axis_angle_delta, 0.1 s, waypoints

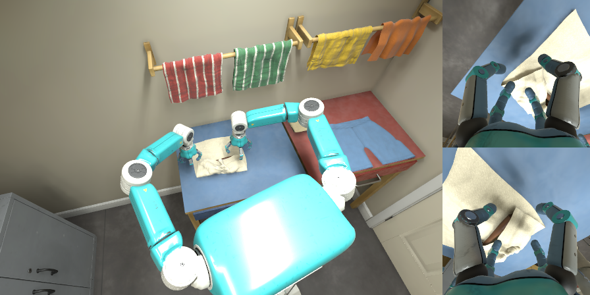R 472 -141 877, -1 0 -100, -96 27 1, 85, tips 0 -49 123, 49 0 123, 0 49 123, -49 0 123. L 529 94 872, -1 1 -100, 98 -22 -1, 52, tips 0 53 123, 31 0 123, 0 -12 123, -32 0 123. Base. Camera -92 181 1868, 52 -21 -83, -44 -90 -5

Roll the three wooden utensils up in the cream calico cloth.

right position: 0.2 -0.3 -0.1; rotation: -0.07 -0.12 0.99 0.2; gripper: 8.5; thumb: 0.0 0.0 0.0; index: 0.0 0.0 0.0; middle: 0.0 0.0 0.0; ring: 0.0 0.0 0.0
left position: 0.1 -0.4 -0.1; rotation: -0.34 -0.16 -0.93 0.4; gripper: 5.1; thumb: 0.0 -0.1 0.0; index: 0.0 0.0 0.0; middle: 0.0 0.0 0.0; ring: 0.0 0.0 0.0
base: 0.0 0.0 0.0
